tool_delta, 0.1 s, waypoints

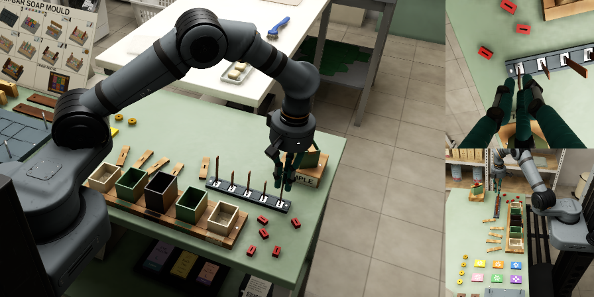R 174 769 809, 0 100 0, -99 0 -12, 15. Base. Camera 847, 2 63 77, 100 -3 0

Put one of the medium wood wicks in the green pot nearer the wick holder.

R500500500500500500485 B500500500
